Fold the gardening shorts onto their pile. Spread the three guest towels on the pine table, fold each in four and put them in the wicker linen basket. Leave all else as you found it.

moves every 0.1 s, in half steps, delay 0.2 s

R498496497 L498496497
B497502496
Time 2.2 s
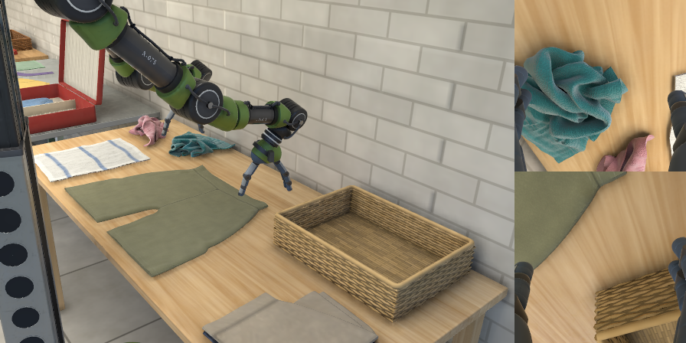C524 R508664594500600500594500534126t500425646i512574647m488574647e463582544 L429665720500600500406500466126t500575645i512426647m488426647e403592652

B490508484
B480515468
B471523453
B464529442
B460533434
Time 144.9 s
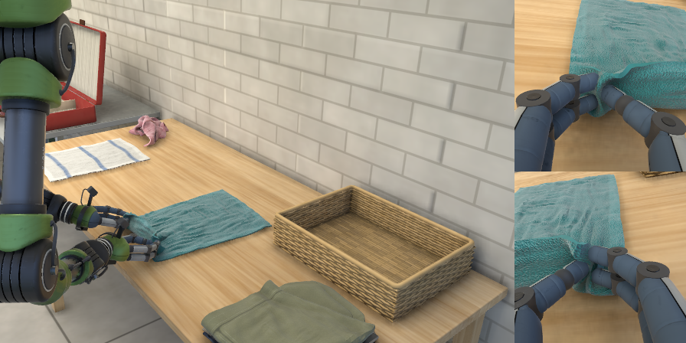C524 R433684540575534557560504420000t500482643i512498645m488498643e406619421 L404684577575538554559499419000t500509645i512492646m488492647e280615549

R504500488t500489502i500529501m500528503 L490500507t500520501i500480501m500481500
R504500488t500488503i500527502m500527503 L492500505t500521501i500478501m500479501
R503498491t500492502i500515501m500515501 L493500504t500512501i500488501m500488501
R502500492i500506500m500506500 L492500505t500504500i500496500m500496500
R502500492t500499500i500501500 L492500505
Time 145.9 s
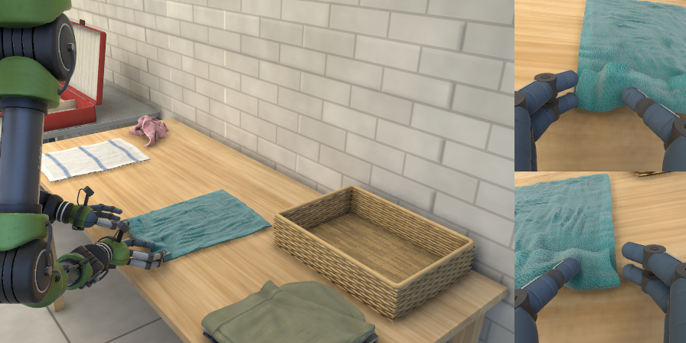C524 R434685536575534557559504420040t500471646i512528647m488528646e404618419 L400685579575538555559499420040t500529645i512471647m488472647e281614541

hold
hold
R501496502501502502500 L502494503498500501500
R505492504501502504500 L505488504497500502500
R507486507497502509500 L509484506495500503500
R509482511489502512500 L511482505493500507500
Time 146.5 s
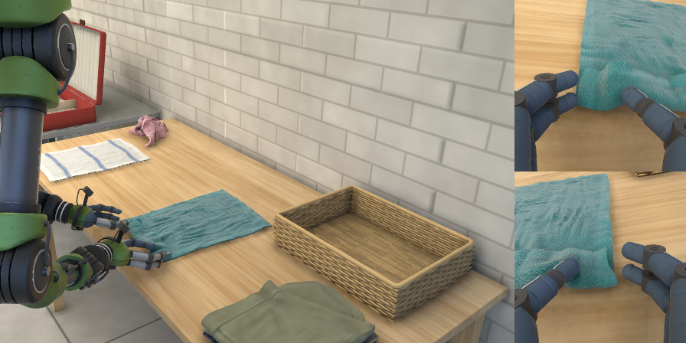C524 R434684536575534557559505419040t500471646i512528647m488528646e403617419 L400684579575538555559499420040t500529645i512471647m488472647e281614539

R509476513479496516500 L514478507491500508500
R509472518472492519500 L515476509489500509500
R512470518469492523500 L518472510489500509500
R514472517470494524500 L519472511489500512500
R514474517475494524500 L521474510487500516500
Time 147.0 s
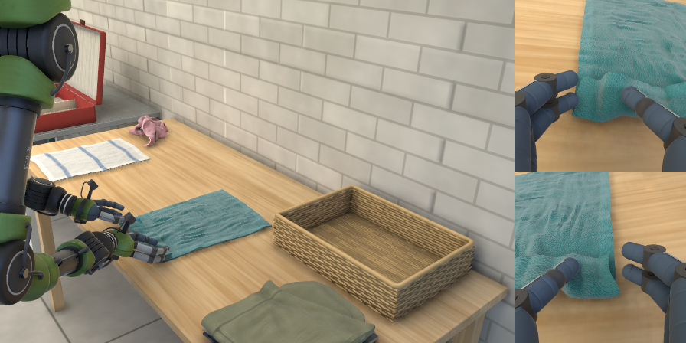C524 R436681538570548553560501420040t500471646i512528647m488528646e391617419 L403681580573545552559497420040t500529645i512471647m488472647e283614535

R515478519478496524500 L521478510486500519500
R515482519480496525500 L521482510484500520500
R513484520483498525500 L521486510484500523500
R512490518485498524500 L521490510481500526500
R512494518485498524500 L520494508480500528500
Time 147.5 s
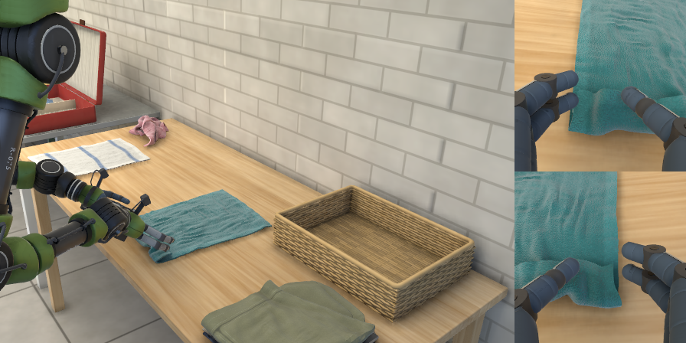C524 R439677542558568545563498422040t500471646i512528647m488528646e382620428 L407676582567558547560497420040t500529645i512471647m488472647e287617534

R512496518484500523500 L520496508479498530500
R512496518482500524500 L520498508479498530500
R510498519482500524500 L520498508478498531500
R510500519482500524500 L520498508478498531500
R509502521481500522500 L519500507478498531500
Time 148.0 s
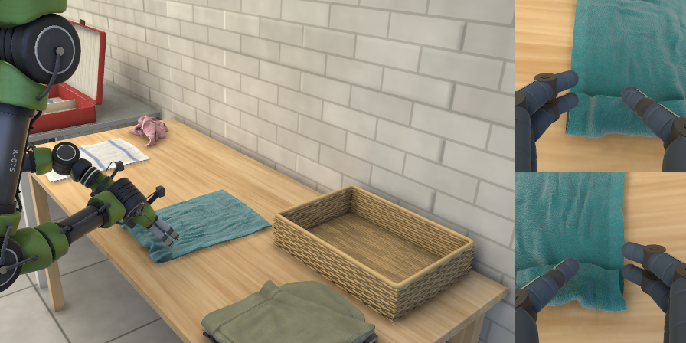C524 R441676545546581538563500423040t500471646i512528647m488528646e383625437 L411676584554575539560497420040t500529645i512471647m488472647e294621537

R509502521481500522500 L520502506480498532500
R509502521481500522500 L520504506479498530500
R508504519480502525500 L520504506479498530500
R508504519480502525500 L519504507480498528500
R508506519481500522500 L518506505480498528500
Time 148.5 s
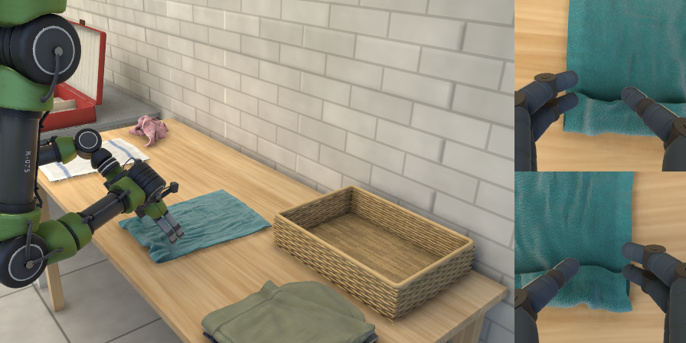C524 R443678549531591526563500423040t500471646i512528647m488528646e389630450 L414677585535590526562499421040t500529645i512471647m488472647e308628544

R508506519481500522500 L518506505481500526500
R507508517483500521500 L518508505480500525500
R507510514483500521500 L515510505483500521500
R506514513484500520500 L513512506484500520500
R507518510485500517500 L511518502485500517500
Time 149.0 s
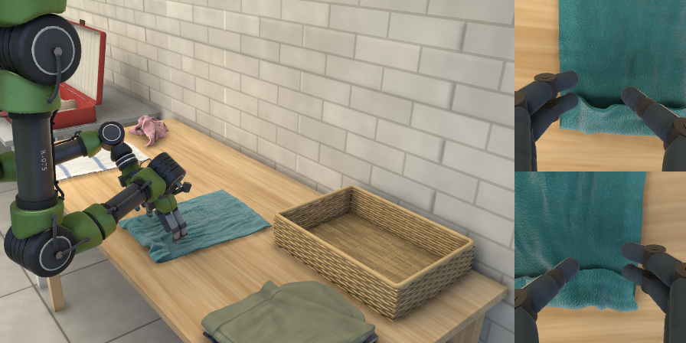C524 R444680553515598512563500422040t500471646i512528647m488528646e397633462 L418679586516598513563500422040t500529645i512471647m488472647e323632552

R505524508488500515500 L509524503487500516500
R504526507490500514500 L507526500489500512500
R501524504492500510500 L506522501492500510500
R499514503494500506500 L503514501
L500506500498502504500
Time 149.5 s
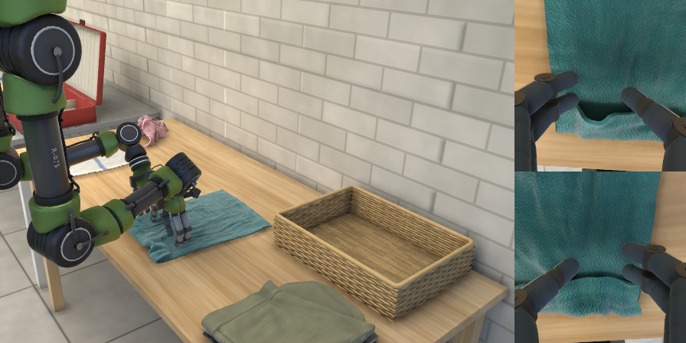C524 R445685556502600502563500422040t500471646i512528647m488528646e404634472 L420685587502600502563500422040t500529645i512471647m488472647e334634557

hold
hold
hold
hold
hold
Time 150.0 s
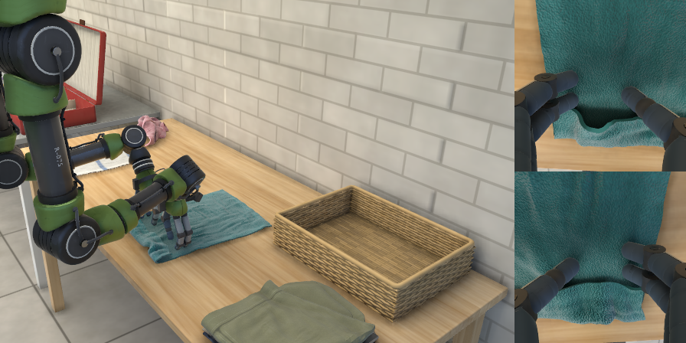C524 R445687556500600500563500422040t500471646i512528647m488528646e405634473 L421686587500600500562500422040t500529645i512471647m488472647e335634558

hold
L498498497
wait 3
R497500495 L495500496
R492504491502502499500 L492504491500498500500
R483504485 L483504485
R478502481 L478502481
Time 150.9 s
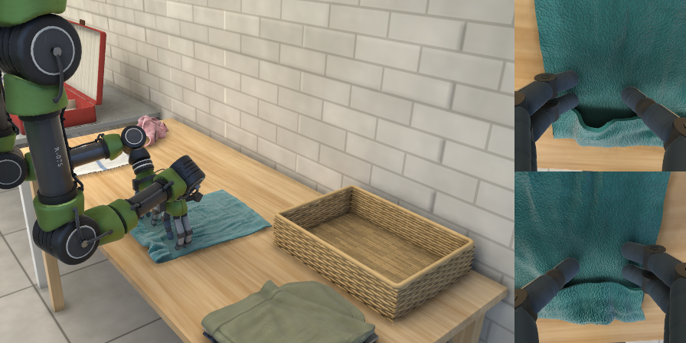C524 R445687555500600500562500422040t500471646i512528647m488528646e404634473 L420687586500600500562500422040t500529645i512471647m488472647e334634558

R474498479500500500500 L474498479
R474498479 L474498479
R474498479 L474498479
R476498478 L474498479
R476496478 L474496479
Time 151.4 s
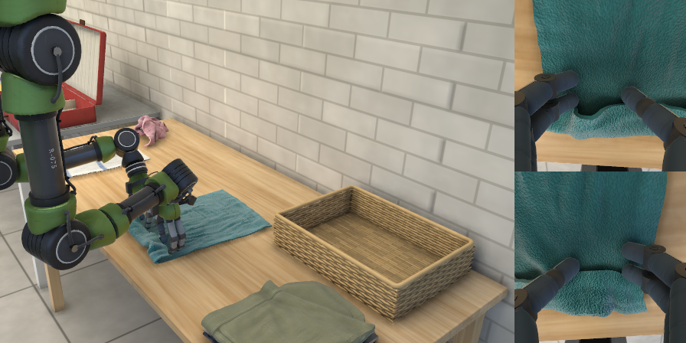C524 R440688551500600500562500422040t500471646i512528647m488528646e400633468 L415688582500600500563500422040t500529645i512471647m488472647e329633555

R475498476 L472496480
R474498479 L472498480
R473498477 L474498479
R474496479 L474498479
R474496479 L474496479
